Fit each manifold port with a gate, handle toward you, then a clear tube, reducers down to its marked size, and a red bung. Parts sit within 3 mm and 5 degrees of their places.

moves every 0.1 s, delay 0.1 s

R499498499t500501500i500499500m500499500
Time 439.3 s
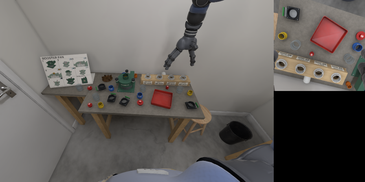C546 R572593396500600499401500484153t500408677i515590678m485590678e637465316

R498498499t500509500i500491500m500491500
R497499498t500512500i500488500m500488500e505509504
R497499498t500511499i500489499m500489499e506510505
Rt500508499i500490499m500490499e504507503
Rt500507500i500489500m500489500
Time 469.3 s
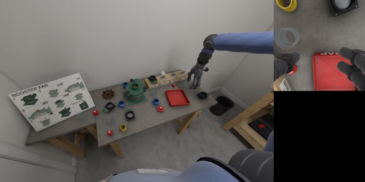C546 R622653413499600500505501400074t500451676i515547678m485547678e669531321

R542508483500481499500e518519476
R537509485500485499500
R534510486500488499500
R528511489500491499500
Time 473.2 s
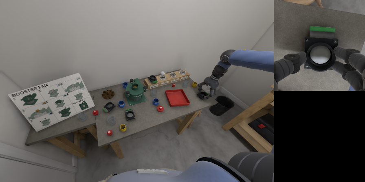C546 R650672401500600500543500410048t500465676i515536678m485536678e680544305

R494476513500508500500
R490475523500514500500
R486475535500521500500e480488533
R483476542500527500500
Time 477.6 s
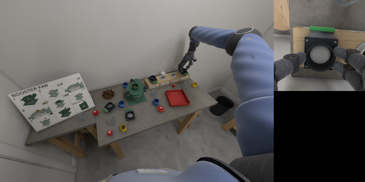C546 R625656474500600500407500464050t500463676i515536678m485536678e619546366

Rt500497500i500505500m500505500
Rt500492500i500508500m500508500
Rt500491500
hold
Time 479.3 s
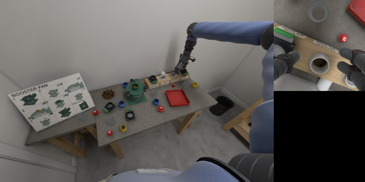C546 R602646447501600501431501427074t500451676i515547678m485547678e644532348

R461502444499467501500
R462502445498466500500
R463503447498466500500e508496492
R463503449499466501500
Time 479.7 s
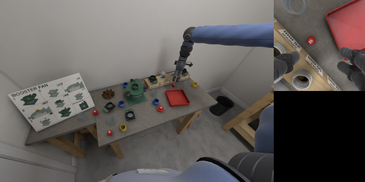C546 R588647427501600501467501406074t500451676i515547678m485547678e650531343

R463502451499466501500
R462503453499466500500
R460503455499466500500
R458503457498466500500e490497509
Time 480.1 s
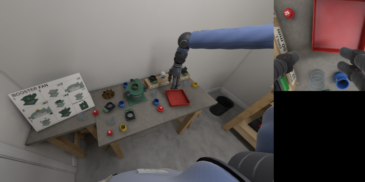C546 R573649407501600501516501401074t500451676i515547678m485547678e652529341

R456503459498466500500e485496513
R454503462499466500500e480495516
R451504464499467501500e475495519
R448503466499467501500e471497522
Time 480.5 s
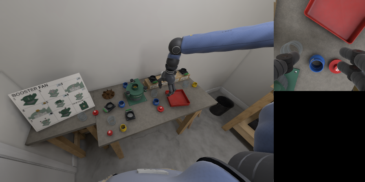C546 R555651390501600501561500421074t500451676i515547678m485547678e645527346

R445503468500466500500e464498526
R443503469500467500500e458499528
R440503470499467500500e453499529
R440504471499469501500e450499527
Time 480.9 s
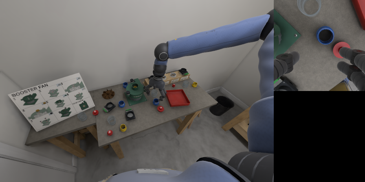C546 R530653375501600501594499465074t500451676i515547678m485547678e623524361

R443505471500472501500
R447505471500475501500
R452506472500478500500
R458507474500482500500e457505516
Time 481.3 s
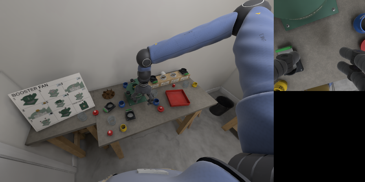C546 R509655365500600500600500501074t500451676i515547678m485547678e606524369

R464508475499486501500e463506512
R469510477499488501500
R475512480500490501500
R481514484500493501500
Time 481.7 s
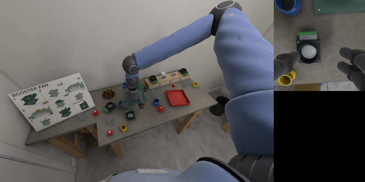C546 R494659355501600500597500524074t500451676i515547678m485547678e588526375

R489515489
R494513494500499500500
R498507497
hold
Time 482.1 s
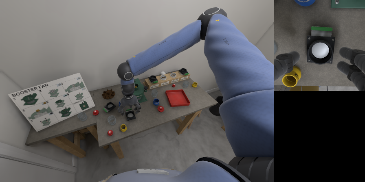C546 R489665350500600500595500530074t500451676i515547678m485547678e580531377

hold
R500501499
R500505499
R500509499
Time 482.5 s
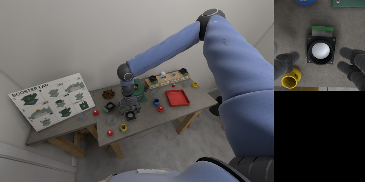C546 R489666350500600500595500530074t500451676i515547678m485547678e580532378

R500511500t500504500i500496500m500496500
R500510499t500505500i500495500m500495500
R500507498i500495500m500495500
R499503498t500505500i500495500m500495500
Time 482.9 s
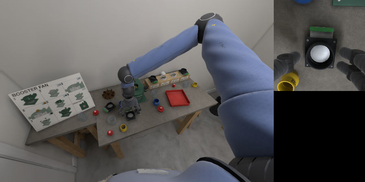C546 R489671350500600500595500530069t500454676i515545678m485545678e580536378

R499500499t500502500i500498500m500498500
Rt500509499i500493499m500494499
Rt500506500i500494500m500494500
Rt500511500i500488500m500488500
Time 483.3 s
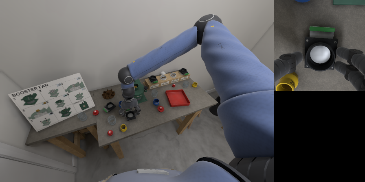C546 R489672350500600500595500530056t500460676i515539678m485539678e580536378

Rt500503500i500497500m500497500
Rt500509498i500493498m500494498
Rt500517495i500488497m500489497
Rt500518495i500487497m500487497
Rt500520495i500484497m500485497
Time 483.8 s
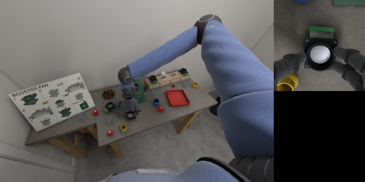C546 R489672350500600500595500530049t500464676i515535678m485535677e580536378

Ri500484496
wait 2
R499491499500501500500e504492499
R500481500500503500500
R502469503500508500500
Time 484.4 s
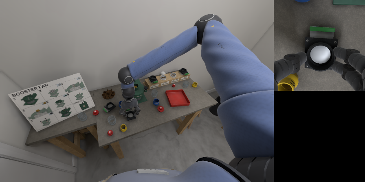C546 R489671350500600500595500530048t500465676i515535678m485535678e580535378

R506462506500514500500
R515456515500521500500
R524456523500527500500e540472484
R533463528500530500500
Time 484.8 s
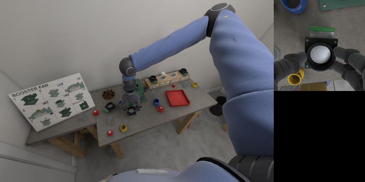C546 R492656354500600500599500510048t500465676i515535678m485535678e588526375

R539472528499532499500
R542482526499533499500
R542488524500533499500e547499481
R541492523500532499500e543501481
